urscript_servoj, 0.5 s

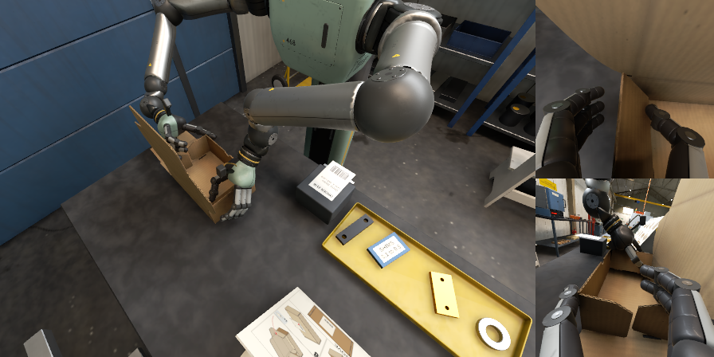R joints 72 62 -106 96 7 53 139, 516 -124 86, 2 100 -8, 97 0 26, 90, tips 0 -77 144, 23 30 147, 0 31 147, -23 52 146. L joints 102 24 -118 119 -65 -49 -89, 586 88 47, 74 -3 -67, -3 -100 0, 59, tips 0 39 145, 23 -37 147, 0 -37 147, -23 -38 147. Torso joints 712. Base. Camera 707 421 632, -38 -42 -82, -69 72 -5
servoj([1.2625, 1.0796, -1.8450, 1.6825, 0.1141, 0.9229, 2.4268]) # right
rq_move(73) # right
set_thumb([0.000, -0.077, 0.144]) # right
set_index([0.023, 0.030, 0.147]) # right
set_middle([0.000, 0.031, 0.147]) # right
set_ring([-0.023, 0.052, 0.146]) # right
servoj([1.7844, 0.4107, -2.0587, 2.0797, -1.1380, -0.8552, -1.5491]) # left
rq_move(136) # left
set_thumb([0.000, 0.039, 0.145]) # left
set_index([0.023, -0.037, 0.147]) # left
set_middle([0.000, -0.037, 0.147]) # left
set_ring([-0.023, -0.038, 0.147]) # left
set_torso([0.712])
set_base([0.000, 0.000, 0.0000])

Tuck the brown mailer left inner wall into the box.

servoj([1.2446, 1.0703, -1.8419, 1.6668, 0.1096, 0.9296, 2.4639]) # right
rq_move(78) # right
set_thumb([0.000, -0.074, 0.146]) # right
set_index([0.023, 0.031, 0.147]) # right
set_ring([-0.023, 0.040, 0.146]) # right
servoj([1.7905, 0.4150, -2.0580, 2.0823, -1.1419, -0.8542, -1.5511]) # left
rq_move(122) # left
set_thumb([0.000, 0.042, 0.145]) # left
set_index([0.023, -0.041, 0.147]) # left
set_middle([0.000, -0.041, 0.147]) # left
set_ring([-0.023, -0.041, 0.147]) # left
set_base([0.000, 0.000, -0.0003])
